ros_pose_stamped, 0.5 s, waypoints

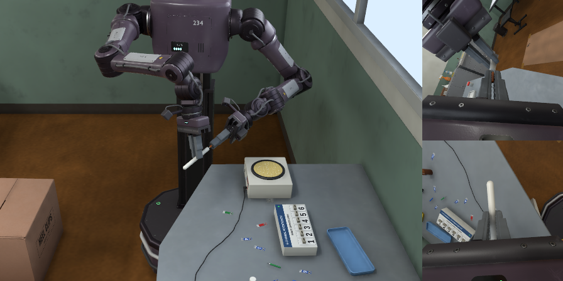R 575 76 217, 30 16 -94, -67 -66 -33, 10. L 522 125 226, 74 -63 -24, -45 -20 -87, 4. Base. Camera 1860 205 1056, -85 -6 -52, -8 100 2
right_pose: {position: {x: 0.5749, y: 0.0760, z: 0.2165}, orientation: {x: -0.906, y: 0.386, z: -0.109, w: 0.135}}
right_gripper: {position: 0.0105}
left_pose: {position: {x: 0.5224, y: 0.1248, z: 0.2260}, orientation: {x: -0.484, y: 0.621, z: -0.604, w: 0.125}}
left_gripper: {position: 0.0037}
base: {forward: 0.0000, left: 0.0000, turn_left: 0.000}

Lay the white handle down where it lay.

right_pose: {position: {x: 0.5761, y: 0.0748, z: 0.2165}, orientation: {x: -0.905, y: 0.388, z: -0.110, w: 0.134}}
right_gripper: {position: 0.0000}
left_pose: {position: {x: 0.5217, y: 0.1251, z: 0.2261}, orientation: {x: -0.482, y: 0.624, z: -0.601, w: 0.128}}
left_gripper: {position: 0.0187}
